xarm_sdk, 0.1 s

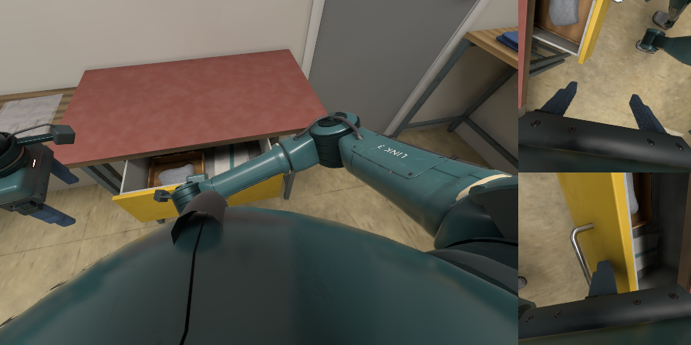R 414 78 130, 53 0 -85, 85 -1 53, 0. L 361 320 304, 1 1 -100, -98 -18 -1, 90. Base. Camera 99 -15 673, 55 -12 -83, -21 -98 0
right.set_servo_cartesian([414.3, 77.8, 129.9, 147.9, -0.2, 89.5])
right.set_gripper_position(0)
left.set_servo_cartesian([361.5, 319.5, 303.7, -179.4, 0.3, -79.7])
left.set_gripper_position(693)
base.move(0.0, 0.0, 0.0)

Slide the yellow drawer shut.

right.set_servo_cartesian([461.1, 77.8, 131.1, 140.8, -0.3, 89.6])
left.set_servo_cartesian([361.6, 319.6, 303.6, -179.4, 0.3, -79.7])
